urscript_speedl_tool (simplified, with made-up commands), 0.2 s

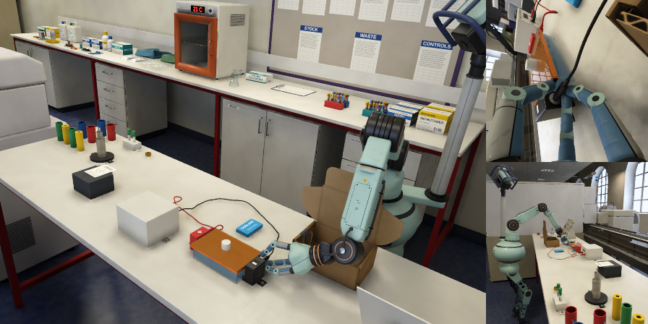R 117 765 965, -81 48 34, 38 87 -31, 13, tips 0 -29 146, 7 3 148, -7 3 147. Base. Camera 1697, 2 41 91, 100 -5 0

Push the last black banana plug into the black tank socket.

speedl(in_tool([0.030, -0.005, 0.007, 0.00, 0.00, 0.00]), a=5)
rq_move(255)
set_thumb([0.000, 0.017, 0.000])
set_index([0.000, 0.000, 0.000])
set_middle([0.000, 0.000, 0.000])
set_base([0.000, 0.000, 0.00])
